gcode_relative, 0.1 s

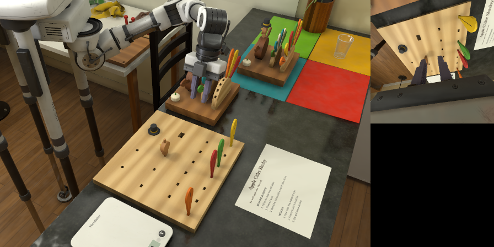R 660 -243 199, -11 -25 -96, 92 -40 -1, 26. Base. Camera 691 -1056 844, -6 73 -68, 99 10 2

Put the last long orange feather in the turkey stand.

G91 G1 X0.7 Y-21.4 Z-0.7 A-3.6 B1.4 C-0.2 S26.0
